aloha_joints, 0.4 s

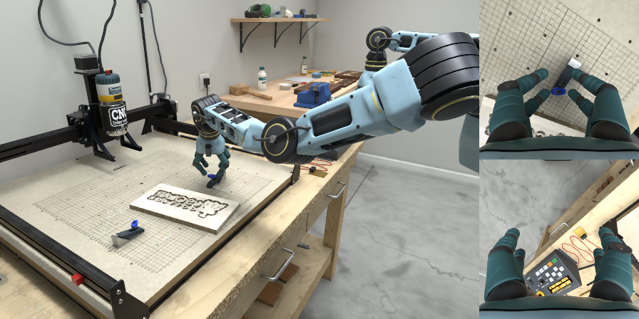R joints 90 -3 -84 45 -94 94 138, 569 13 209, 0 0 -100, 0 100 0, 112, tips 19 -66 131, 19 66 131, -19 66 131, -19 -66 131. L joints 44 32 6 46 29 -81 50, 597 507 55, 31 -6 -95, -25 -97 -2, 31, tips 19 23 131, 19 -23 131, -19 -23 131, -19 23 131. Torso joints 768. Camera -309 598 481, 90 -18 -40, -20 -98 0
[0.770, 0.553, 0.096, 0.811, 0.510, -1.412, 0.868, 0.27, 0.019, 0.023, 0.131, 0.019, -0.023, 0.131, -0.019, -0.023, 0.131, -0.019, 0.023, 0.131, 1.571, -0.047, -1.461, 0.793, -1.649, 1.649, 2.407, 1.00, 0.019, -0.066, 0.131, 0.019, 0.066, 0.131, -0.019, 0.066, 0.131, -0.019, -0.066, 0.131, 0.768]

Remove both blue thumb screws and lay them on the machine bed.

[0.809, 0.616, 0.040, 0.675, 0.751, -1.432, -0.194, 0.27, 0.019, 0.023, 0.131, 0.019, -0.023, 0.131, -0.019, -0.023, 0.131, -0.019, 0.023, 0.130, 1.571, -0.047, -1.461, 0.794, -1.649, 1.649, 2.408, 1.00, 0.019, -0.066, 0.131, 0.019, 0.066, 0.131, -0.019, 0.066, 0.131, -0.019, -0.066, 0.131, 0.767]
